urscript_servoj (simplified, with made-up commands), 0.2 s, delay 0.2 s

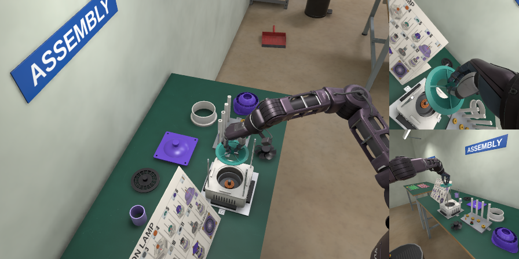R joints 117 59 -107 97 85 -60 33, 562 -250 283, 4 2 -100, 99 15 4, 7, tips 12 29 104, 20 49 104, 5 48 105, -9 36 47, -18 35 43. Torso joints 646. Base. Camera 452 411 1124, 23 -63 -74, -95 -30 -3
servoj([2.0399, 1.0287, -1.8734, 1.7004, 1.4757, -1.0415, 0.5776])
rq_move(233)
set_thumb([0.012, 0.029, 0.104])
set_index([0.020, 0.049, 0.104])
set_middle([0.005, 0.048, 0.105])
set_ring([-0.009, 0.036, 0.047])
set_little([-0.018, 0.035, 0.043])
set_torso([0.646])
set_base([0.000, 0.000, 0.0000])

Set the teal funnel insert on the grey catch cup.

servoj([1.8541, 1.0813, -1.9250, 1.7108, 1.2995, -0.8608, 0.6591])
rq_move(255)
set_thumb([0.012, 0.036, 0.102])
set_index([0.019, 0.046, 0.104])
set_middle([0.004, 0.044, 0.103])
set_ring([-0.009, 0.035, 0.047])
